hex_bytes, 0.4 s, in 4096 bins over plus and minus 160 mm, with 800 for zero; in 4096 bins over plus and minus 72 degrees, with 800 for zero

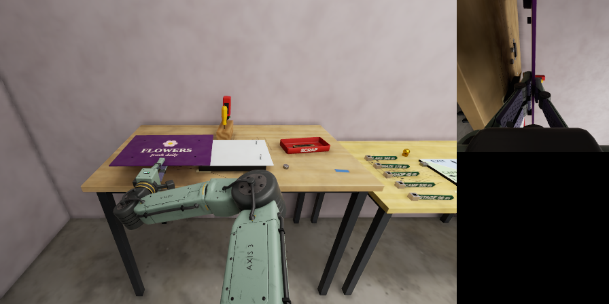R -250 412 667, 5 -3 100, 0 -100 -3, 4. Base. Camera 513, 0 48 88, 100 0 0

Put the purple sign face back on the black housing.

36B7EB99C8027F5801FFF800800800
